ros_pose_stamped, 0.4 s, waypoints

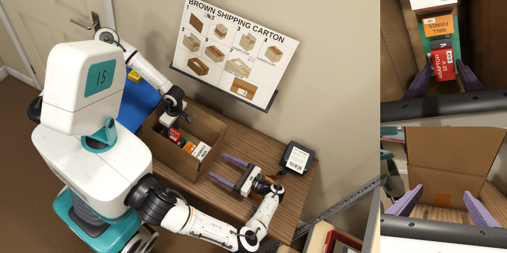R 424 -257 91, -7 97 -24, 100 7 0, 100. L 403 -11 123, 0 0 -100, -100 -8 0, 60. Base. Camera -166 -428 1293, 46 27 -84, 62 -78 9
right_pose: {position: {x: 0.4244, y: -0.2566, z: 0.0912}, orientation: {x: -0.538, y: -0.576, z: -0.418, w: 0.451}}
right_gripper: {position: 0.0999}
left_pose: {position: {x: 0.4029, y: -0.0109, z: 0.1228}, orientation: {x: -0.736, y: 0.677, z: -0.001, w: 0.001}}
left_gripper: {position: 0.0604}
base: {forward: 0.0000, left: 0.0000, turn_left: 0.000}

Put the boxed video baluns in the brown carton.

right_pose: {position: {x: 0.4243, y: -0.2563, z: 0.0912}, orientation: {x: -0.538, y: -0.576, z: -0.418, w: 0.452}}
left_pose: {position: {x: 0.4069, y: 0.0000, z: 0.2627}, orientation: {x: -0.759, y: 0.651, z: -0.005, w: -0.003}}
base: {forward: 0.0000, left: -0.0001, turn_left: 0.000}
